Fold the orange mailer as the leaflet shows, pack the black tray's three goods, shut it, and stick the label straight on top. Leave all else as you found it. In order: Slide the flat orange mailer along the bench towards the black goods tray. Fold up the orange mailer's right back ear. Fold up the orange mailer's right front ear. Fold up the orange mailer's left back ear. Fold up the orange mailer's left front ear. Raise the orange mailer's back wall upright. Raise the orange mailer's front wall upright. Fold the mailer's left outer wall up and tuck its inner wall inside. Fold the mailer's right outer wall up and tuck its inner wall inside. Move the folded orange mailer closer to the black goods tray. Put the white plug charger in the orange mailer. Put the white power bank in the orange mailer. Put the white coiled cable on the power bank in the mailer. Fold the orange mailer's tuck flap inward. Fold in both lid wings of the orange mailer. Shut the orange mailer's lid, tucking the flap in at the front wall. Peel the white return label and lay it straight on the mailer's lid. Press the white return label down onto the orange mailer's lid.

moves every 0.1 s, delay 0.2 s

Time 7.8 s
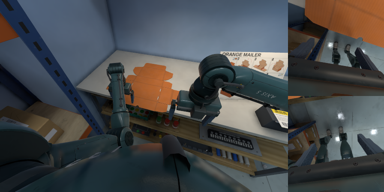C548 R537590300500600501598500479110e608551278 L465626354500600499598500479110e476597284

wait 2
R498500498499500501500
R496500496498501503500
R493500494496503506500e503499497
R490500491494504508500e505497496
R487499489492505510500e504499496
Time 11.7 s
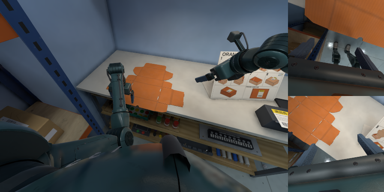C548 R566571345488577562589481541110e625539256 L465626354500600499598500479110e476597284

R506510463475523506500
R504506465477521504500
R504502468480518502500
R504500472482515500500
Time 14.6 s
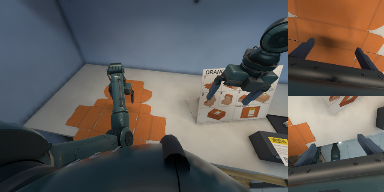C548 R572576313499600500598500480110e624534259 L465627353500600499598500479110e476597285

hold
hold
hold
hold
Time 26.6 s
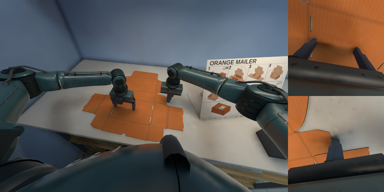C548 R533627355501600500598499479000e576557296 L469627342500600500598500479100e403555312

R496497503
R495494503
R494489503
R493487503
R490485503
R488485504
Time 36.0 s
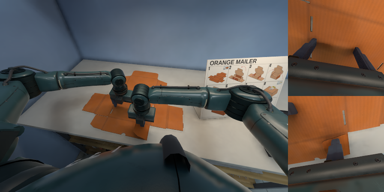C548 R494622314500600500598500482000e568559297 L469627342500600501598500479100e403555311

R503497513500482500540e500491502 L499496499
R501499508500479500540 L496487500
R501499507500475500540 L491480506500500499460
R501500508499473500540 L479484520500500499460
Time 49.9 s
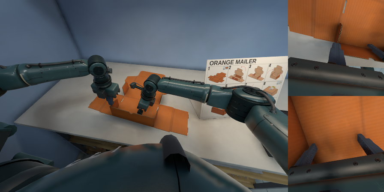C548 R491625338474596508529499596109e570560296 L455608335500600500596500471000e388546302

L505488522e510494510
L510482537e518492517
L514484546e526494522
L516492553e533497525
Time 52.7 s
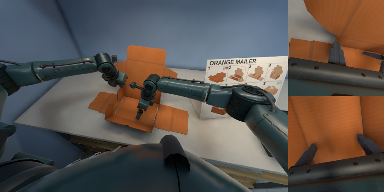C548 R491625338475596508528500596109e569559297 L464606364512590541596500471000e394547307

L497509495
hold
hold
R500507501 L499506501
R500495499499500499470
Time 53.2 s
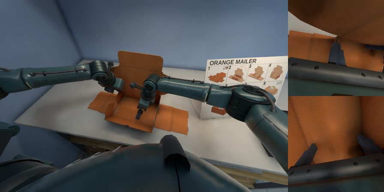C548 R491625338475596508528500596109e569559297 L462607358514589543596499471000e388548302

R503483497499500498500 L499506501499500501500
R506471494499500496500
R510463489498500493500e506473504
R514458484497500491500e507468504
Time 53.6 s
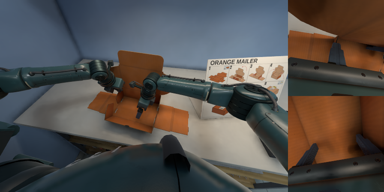C548 R492622337476597507529500596098e570557296 L462607357514590542596499471000e388548301

R519461475497500490500
R523469466496499490500
R526481461496499490500
R526492461497500491500
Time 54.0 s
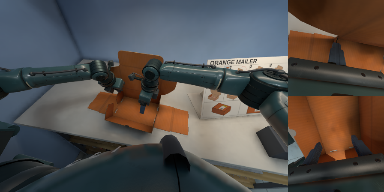C548 R498606330488599505529499596079e574546298 L462607358513590542596500471000e389548301

R519505471498500494500
R511514484
R505518496
R503515505
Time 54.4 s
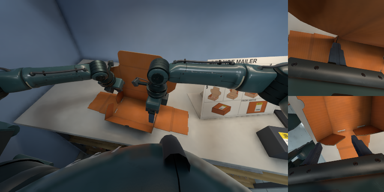C548 R507601316499600501528499596079e581541296 L462607358513590543596500471000e389548301

R504508513
R505501518
R507500524500500500500
R507502526e498497501
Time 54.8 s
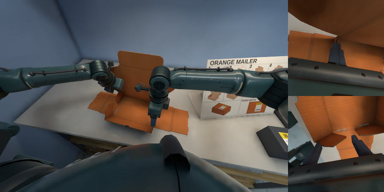C548 R509606315500600500528500596080e582544295 L462608358513590542596500471000e389548301

R507505525e498497501
R506508522
R506510519
R505512515
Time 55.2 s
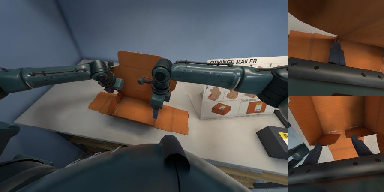C548 R512606325500600499528501596080e581543296 L462607358513590543596500471000e389548301

R503512509
R501513503
R501514503
R501516502
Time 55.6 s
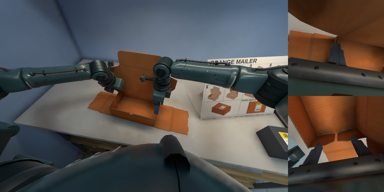C548 R513608331500600500528500596078e580544296 L462607358513589543596500471000e389548302

hold
hold
L491497499494500502500
L480489497490500503500
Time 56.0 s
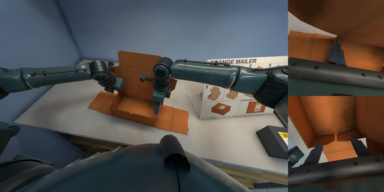C548 R513608331500600501528499596076e580544296 L462607358513589543596500471000e389548302

L465492500488499503500e488487489
L453504502486499504500e486490486
L446512504485499505500
L445514505486500505500
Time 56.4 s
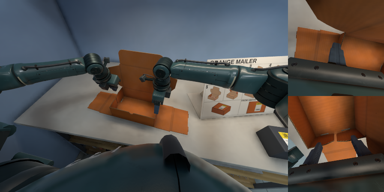C548 R513608331500600502528498596078e580544296 L454604357510594533596500471000e386545299

L445515505486500504500
L447517505486499504500
L453526505488499504500
L463534505492500503500
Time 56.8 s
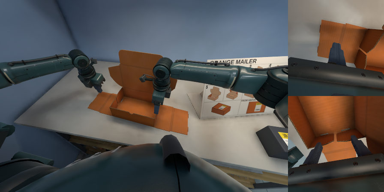C548 R514608331501600502528498596078e580544296 L431609358504599513596499472000e382544294

L477533504496500502500
L489527503
L497523503e504505504
L499520502e504502505
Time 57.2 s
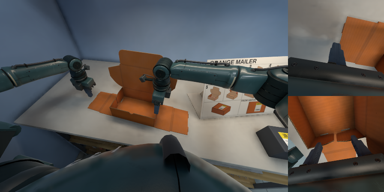C548 R514608331501600502528498596078e581544296 L415621358501600500596499473000e382547294

L500513502e502502502
hold
hold
L501504501
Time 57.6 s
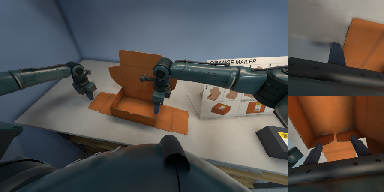C548 R513608332500600502528498596078e580544297 L414627359500600501596500473000e383548296

L503502501
L508501499
L512501498
L509501499
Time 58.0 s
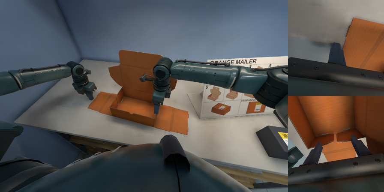C548 R514608331501600502528498596078e581544296 L415627359500600500596500473000e383548296

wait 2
L504501501499501499500
hold
L504499500499500498500
L505497500499500497500
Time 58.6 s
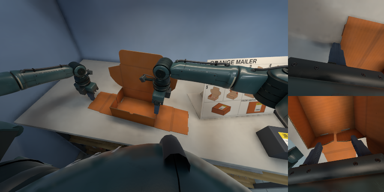C548 R514608331501600502528498596078e581544296 L417627358499600501596501473000e384548296

L505493501498501493500
L506490501496501489500
L507488500495500486500
L509487500495500484500
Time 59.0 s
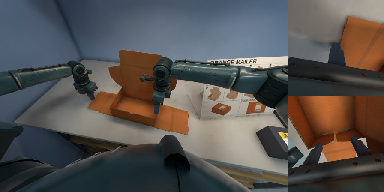C548 R514608331501600502528498596078e581544296 L417626358501600500596499473000e383548295

L513487498495501482500
L517488497494501481500
L523490495494501481500
L529492494495501482500
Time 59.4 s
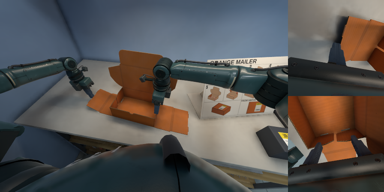C548 R514608331501600502528498596078e581544296 L418621357521598494594479473000e382548293

L531496493496500489500
L527497494498500496514
L524497494501500504500e501494503
L522496495503500510526
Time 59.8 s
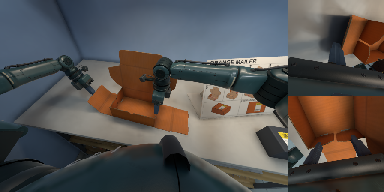C548 R513608332500600502528498596078e580544296 L428616355544589488585454476000e381549293

L521491495505500515500
L519485496505500518522
L521481495505500518500
L524481494505500518520
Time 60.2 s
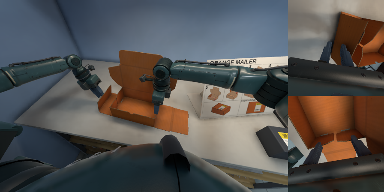C548 R513608332500600502528498596078e580544296 L437613352533594491590466474027e382547294

L526485494504500517500
L528489494504500514519
L528496494502501508500
L525501494
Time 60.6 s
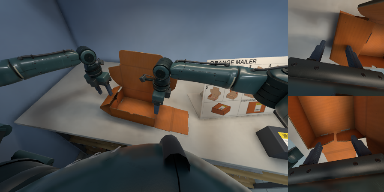C548 R513608332500600502528498596078e580544296 L446606349508600498596492473055e387543301

L515503497
hold
hold
hold
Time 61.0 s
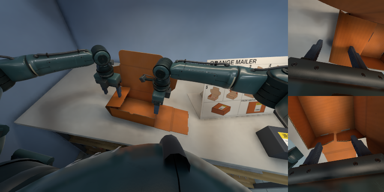C548 R513608331500600502528498596078e580544296 L456604347500600500596500472069e393543306

L504509500500500500515
L508517500501500500500
L510525504507500498500e502505501
L510528509514500496460e496507496
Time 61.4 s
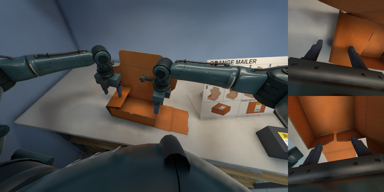C548 R513608332500600502528498596078e580544296 L457605347501600501596499472072e394544307

L510526512518500495460
L510523511518500495460
L509519512518499495460
L508515512517500495460
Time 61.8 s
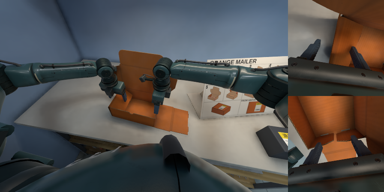C548 R513608332500600502528498596078e580544296 L461615349505598517596500472075e393547306

L503510508511500496460
L499507505504500499460
L495504504501500500467
L495502504
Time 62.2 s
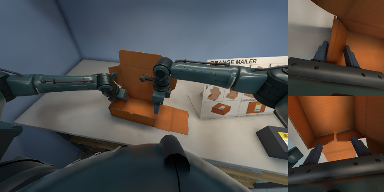C548 R513608332500600502528498596078e580544296 L464621352512591539596500472039e391551303

L494502504
L494502504
L494504504
hold
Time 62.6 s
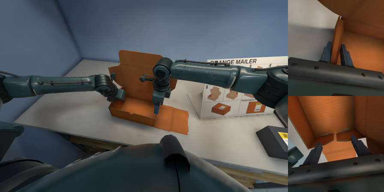C548 R513608332500600502528498596078e580544296 L462621353513591539596498472022e389551302

hold
hold
L499505502
hold
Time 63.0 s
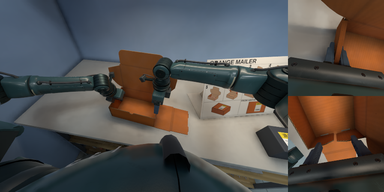C548 R513608332500600502528498596078e580544296 L461621353513591540596499472010e389551301

L499506502499500501495
L499511502
L499516502
L499521502
L498527502
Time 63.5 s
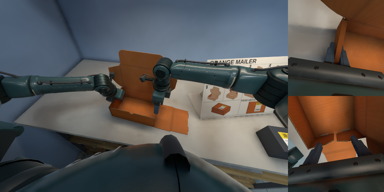C548 R513608332500600502528498596078e580544297 L461621353512591540596499472010e389551302

L498528502
L498527501
L498525501
L498526501
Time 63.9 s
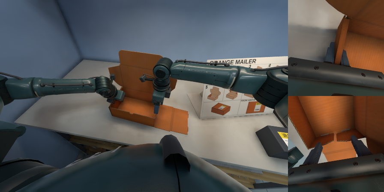C548 R513608332500600502528498596078e580544297 L461624354511591541596500473010e390553302

hold
L498525501499501500510
L498525501499501500504
hold
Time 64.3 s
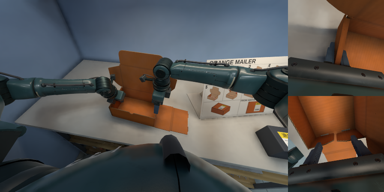C548 R513608332500600502528498596077e580544297 L461624354511591540596500473009e390553303

L498523502500500500500
L498523503
hold
hold
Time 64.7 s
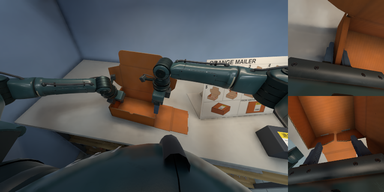C548 R513608332500600502528498596077e580544297 L461625354511592538596499472013e390553303

hold
R501505500 L499515504
R502496499498501500460 L500510504
R505490497499507500460 L500509505
R509487494499515500460
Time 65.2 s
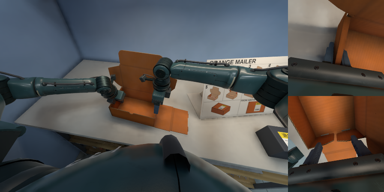C548 R513608332500600501528499596079e580544297 L461625353511592537596499472013e390553303

R516491492499522500460
R521495491500527500460
R526500492500530500460
R528505493500531500461e526499486
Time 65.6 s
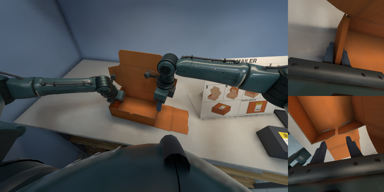C548 R517603328500600500546500589048e585542294 L461624353511592538596499472013e390552302

R529509493499530499500
R530510493499530499500
R530510494500530500500
R530510495500530500500
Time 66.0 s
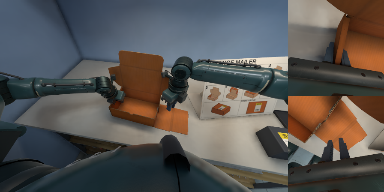C548 R529605325500600501579500561012e596543289 L461625353512592538596499472013e390553302

R529510494499530500500
R529510494499530499500
R528511494500530499500e519501482
R526513495500529499500
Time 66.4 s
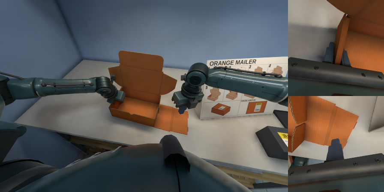C548 R542608322500600500598500521000e606545281 L461625353512592538596499472013e390553302

R525522495500524500500
R523530495500518500500
R516531496500510500500
R508526499
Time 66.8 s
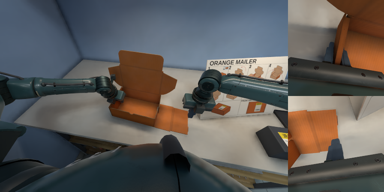C548 R553614319500600501598500481000e613547274 L461625353512592538596499472013e390553302

R503523501
R501521501
R500513501
hold
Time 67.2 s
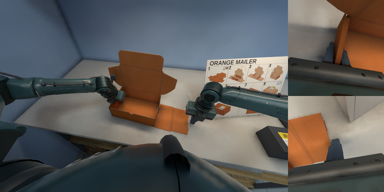C548 R558624318500600501596500472000e615552271 L461625353512592538596499472013e390553302

hold
R499503502
R497501502
R492501504
R488501505
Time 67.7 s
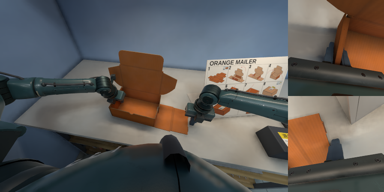C548 R558627318500600501596500472000e614553271 L461625353512592538596499472013e390553302

R490501504
hold
hold
R495499502500499502500
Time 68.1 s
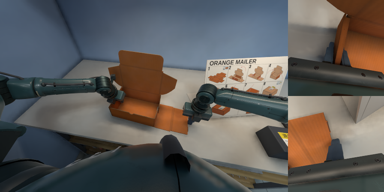C548 R555627319501600501596499472000e612553273 L461625353512592538596500472013e390553302

R494496502500499503500
R494492503502500507500
R494488503503500511500e512495487
R493487503504499515500e514496483
R491486503505499517500e515497480
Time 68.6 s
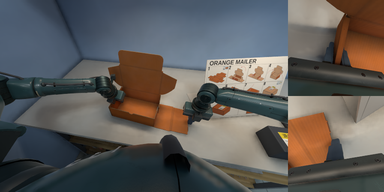C548 R555626319498600501596503472000e613553271 L461625353512592538596499472013e390553302

R487486504505500519500
R483487505505500519500
R477488507506500519500
R471491509506499517500
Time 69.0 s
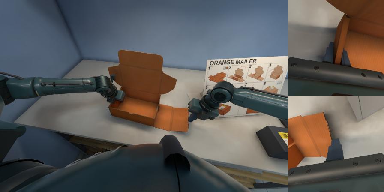C548 R554620319476597507593525473000e619551264 L461625354512592538596499472013e390553302

R469496509503499511500
R473496509500500504514
R477496508498500496500
R480496507497500489528
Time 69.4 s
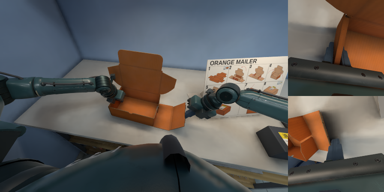C548 R544616322456589513586546476000e621554261 L461625354512592538596500472014e390552302

R479490508496500485500
R480484508495500483523
R479480508494500481500
R476480509494500481520e456476541
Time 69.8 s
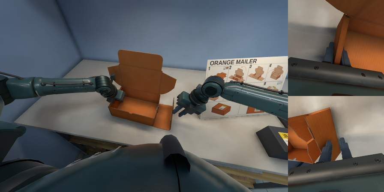C548 R536613324468594510590534474028e613552273 L461625354511592538596500472014e390552302

R473483510495500483500
R473488510496499486520
R474495510498500491500
R476500509
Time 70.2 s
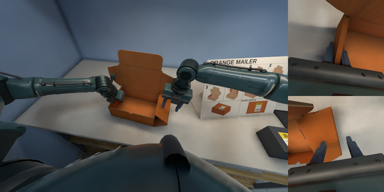C548 R526605327493600502596508472056e596544289 L461625354512592538596500472014e390552302

R485502506500500500500
hold
hold
hold
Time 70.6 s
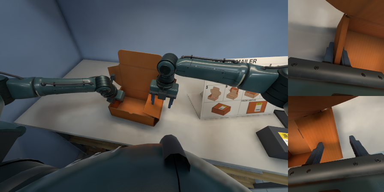C548 R516604330500600500596500472070e584542295 L461625354512592538596500472014e390552302

hold
R496509503500500500514
R493517505501500499500
R493524509507500497500
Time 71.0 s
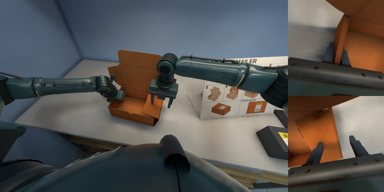C548 R516604330500600501596500472070e584543295 L461625354512592538596499472014e390552302

R496527513514500495460
R498528514517500494460e493504502
R499529516518501493460e490504503
R501523516519501493460 L501511500
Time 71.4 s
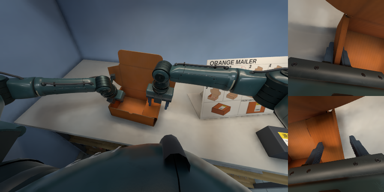C548 R513611333502599511596501473070e580545296 L461625354511592538596500472014e390553302

R500515513518500494460
R501510508511500496463
R503506504
R503503501
